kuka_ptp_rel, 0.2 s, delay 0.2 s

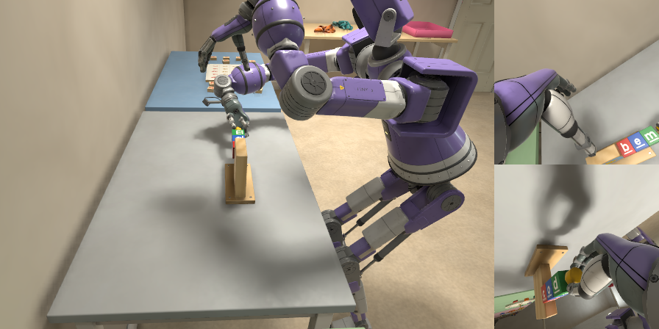R joints 94 47 -74 70 135 -87 124, 510 -124 111, 0 100 -1, -61 -1 -79, 24, tips 14 27 124, 24 66 126, 6 66 125, -10 43 55. L joints 123 15 -51 93 54 -115 58, 555 23 381, 0 0 -100, -100 0 0, 96, tips 15 12 123, 21 -106 124, 4 -106 125, -13 -107 122. Torso joints 360. Base. Camera 566 954 655, -7 -84 -53, -100 6 4

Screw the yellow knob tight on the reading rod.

R: PTP_REL {A1 0.06, A2 -2.27, A3 -0.31, A4 -4.41, A5 1.73, A6 -3.89, A7 3.95}
R: GRIP(10.0)
R: SET_thumb({thumb_x -1.6, thumb_y -6.0, thumb_z 1.9})
R: SET_index({index_x 1.0, index_y 5.1, index_z 1.4})
R: SET_middle({middle_x 0.0, middle_y 1.4, middle_z 0.9})
